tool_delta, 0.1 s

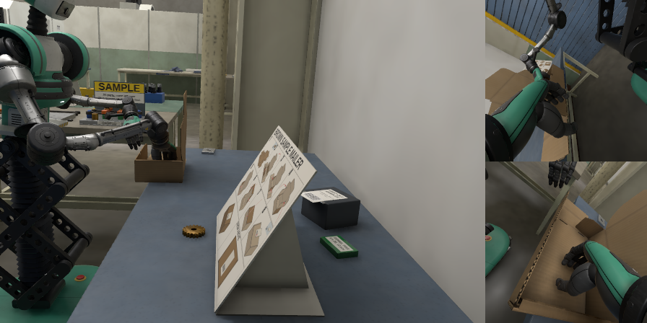R -274 414 1358, 1 100 -1, 3 1 100, 32, tips 16 22 124, 21 67 125, 4 72 125, -12 72 122, -27 74 109. L -433 386 1610, 33 91 -26, -7 30 95, 55, tips 15 -12 124, 21 -82 125, 4 -82 125, -13 -82 122, -27 -84 109. Base. Camera 1232, 1 26 97, 100 -6 0

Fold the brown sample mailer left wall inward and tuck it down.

R501495514501501500517t500487501i500508501m499500500l500500500 L498500501500500500501t500500500i500500500m500500500r500500500l499499500 B500500500
